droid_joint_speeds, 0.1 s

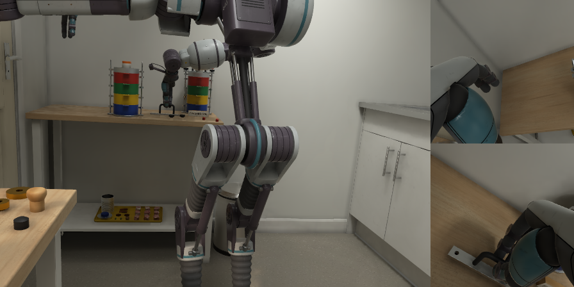R joints 108 17 -102 98 -137 82 -79, 741 96 840, 0 0 -100, 98 -20 0, 4, tips 22 45 153, 30 69 154, 5 70 154. L joints 2 80 46 120 72 -82 33, 572 548 1135, 0 0 -100, -98 -19 0, 119, tips 21 23 147, 30 -140 148, 6 -140 149. Torso joints 444. Base. Camera -1094 407 1023, 93 -30 -20, -29 -95 7

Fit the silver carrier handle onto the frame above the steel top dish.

[0.01, 0.01, 0.01, 0.01, 0.01, 0.01, -0.01, 1.00, 0.000, 0.000, 0.000, 0.000, 0.000, 0.000, 0.000, 0.000, 0.000, 0.00, 0.00, 0.00, 0.00, 0.00, 0.00, 0.00, 0.00, 0.000, 0.000, 0.000, 0.000, 0.000, 0.000, 0.000, 0.000, 0.000, 0.000, 0.000, 0.000, 0.00]
